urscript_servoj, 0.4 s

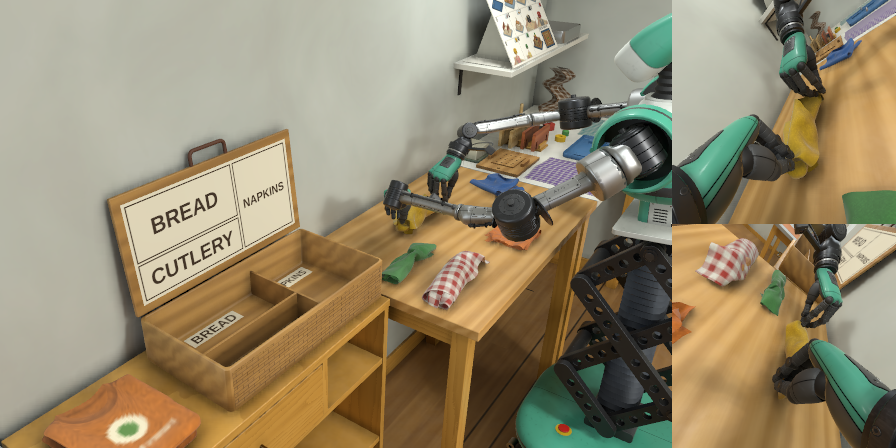R joints 78 12 -84 55 101 -53 -48, 578 53 855, 2 1 -100, 17 99 1, 0, tips 16 42 124, 24 49 125, 4 50 127, -13 47 122, -28 49 109. L joints 53 39 -43 57 109 -60 -74, 619 230 858, 16 -31 -94, -44 83 -35, 0, tips 15 -37 126, 21 -49 125, 4 -50 126, -12 -47 122, -28 -49 109. Torso joints 270. Base. Camera -218 1688 1712, 53 -71 -46, -80 -59 0
servoj([1.3560, 0.2177, -1.4667, 0.9667, 1.7686, -0.9237, -0.8456]) # right
rq_move(255) # right
set_thumb([0.016, 0.042, 0.124]) # right
set_index([0.024, 0.049, 0.125]) # right
set_middle([0.004, 0.050, 0.127]) # right
set_ring([-0.013, 0.047, 0.122]) # right
set_little([-0.028, 0.049, 0.109]) # right
servoj([0.9303, 0.6882, -0.7508, 0.9975, 1.9064, -1.0471, -1.2919]) # left
rq_move(255) # left
set_thumb([0.015, -0.037, 0.126]) # left
set_index([0.021, -0.049, 0.125]) # left
set_middle([0.004, -0.050, 0.126]) # left
set_ring([-0.012, -0.047, 0.122]) # left
set_little([-0.028, -0.049, 0.109]) # left
set_torso([0.270])
set_base([0.000, 0.000, 0.0000])

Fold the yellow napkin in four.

servoj([1.3635, 0.3282, -1.5052, 1.1284, 1.6845, -0.8424, -0.6331]) # right
set_thumb([0.018, 0.064, 0.114]) # right
set_index([0.020, 0.038, 0.120]) # right
set_middle([0.005, 0.041, 0.122]) # right
set_ring([-0.013, 0.048, 0.122]) # right
servoj([0.9471, 0.6839, -0.8219, 1.0667, 1.7985, -0.9833, -1.1414]) # left
set_thumb([0.018, -0.065, 0.114]) # left
set_index([0.019, -0.036, 0.120]) # left
set_middle([0.005, -0.044, 0.123]) # left
set_little([-0.028, -0.048, 0.109]) # left
